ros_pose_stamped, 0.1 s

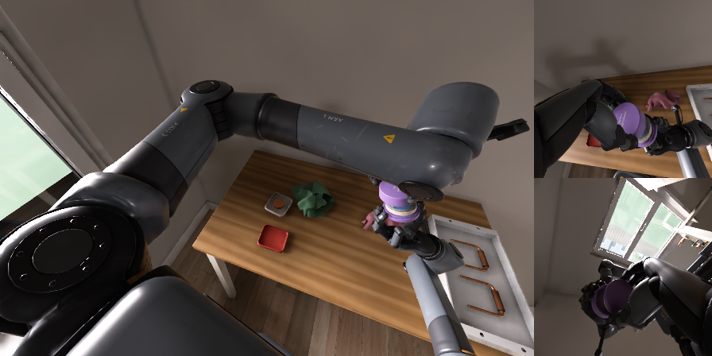R 511 -85 323, 0 36 93, -54 79 -30, 63, tips 16 8 124, 27 88 125, 6 88 124, -14 43 56. L 513 -54 387, 0 -34 -94, -79 -58 20, 64, tips 17 -7 123, 27 -86 125, 6 -88 125, -16 -81 121. Camera 119 40 719, 59 36 -73, 52 -86 0
right_pose: {position: {x: 0.5108, y: -0.0854, z: 0.3235}, orientation: {x: -0.175, y: 0.052, z: 0.275, w: 0.944}}
right_gripper: {position: 0.0632}
right_thumb: {thumb_x: 0.0164, thumb_y: 0.0080, thumb_z: 0.1236}
right_index: {index_x: 0.0273, index_y: 0.0875, index_z: 0.1245}
right_middle: {middle_x: 0.0056, middle_y: 0.0880, middle_z: 0.1245}
right_ring: {ring_x: -0.0135, ring_y: 0.0426, ring_z: 0.0560}
left_pose: {position: {x: 0.5131, y: -0.0537, z: 0.3868}, orientation: {x: 0.884, y: -0.435, z: 0.077, w: 0.154}}
left_gripper: {position: 0.0638}
left_thumb: {thumb_x: 0.0167, thumb_y: -0.0067, thumb_z: 0.1235}
left_index: {index_x: 0.0272, index_y: -0.0862, index_z: 0.1246}
left_middle: {middle_x: 0.0056, middle_y: -0.0877, middle_z: 0.1246}
left_ring: {ring_x: -0.0156, ring_y: -0.0808, ring_z: 0.1209}

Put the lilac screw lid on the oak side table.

right_pose: {position: {x: 0.5103, y: -0.0845, z: 0.3239}, orientation: {x: -0.176, y: 0.051, z: 0.275, w: 0.944}}
right_gripper: {position: 0.0483}
right_thumb: {thumb_x: 0.0202, thumb_y: 0.0461, thumb_z: 0.1155}
right_index: {index_x: 0.0263, index_y: 0.0685, index_z: 0.1229}
right_middle: {middle_x: 0.0046, middle_y: 0.0672, middle_z: 0.1205}
right_ring: {ring_x: -0.0134, ring_y: 0.0426, ring_z: 0.0559}
left_pose: {position: {x: 0.5183, y: -0.0165, z: 0.3796}, orientation: {x: 0.833, y: -0.528, z: 0.074, w: 0.149}}
left_gripper: {position: 0.0489}
left_thumb: {thumb_x: 0.0203, thumb_y: -0.0386, thumb_z: 0.1186}
left_index: {index_x: 0.0252, index_y: -0.0667, index_z: 0.1227}
left_middle: {middle_x: 0.0056, middle_y: -0.0761, middle_z: 0.1225}
left_ring: {ring_x: -0.0158, ring_y: -0.0806, ring_z: 0.1208}
